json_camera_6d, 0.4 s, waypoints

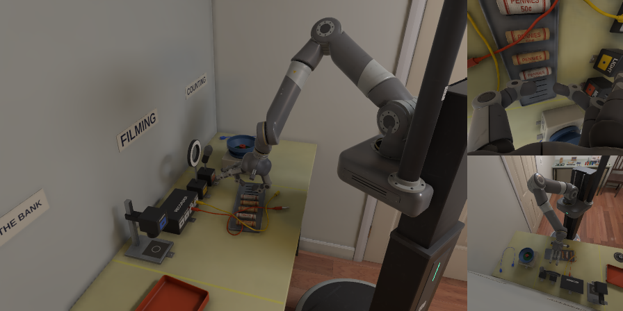R 58 127 1344, -23 74 63, -92 -37 9, 28, tips 0 -27 158, 30 125 157, 0 24 160, -30 119 162. Base. Camera 834, -1 -87 -49
{"arm": {"position": [0.058, 0.127, 1.344], "rotation": [-0.302, 0.562, -0.770, -0.925, -0.369, 0.094], "gripper": 0.028, "thumb": [0.000, -0.027, 0.158], "index": [0.030, 0.125, 0.157], "middle": [0.000, 0.024, 0.160], "ring": [-0.030, 0.119, 0.162]}, "base": [0.000, 0.000, 0.000]}

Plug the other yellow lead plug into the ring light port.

{"arm": {"position": [0.114, 0.120, 1.360], "rotation": [-0.705, 0.435, -0.560, -0.708, -0.480, 0.519], "gripper": 0.028, "thumb": [0.000, -0.027, 0.158], "index": [0.030, 0.125, 0.157], "middle": [0.000, 0.025, 0.160], "ring": [-0.030, 0.122, 0.159]}, "base": [0.001, 0.000, 0.000]}
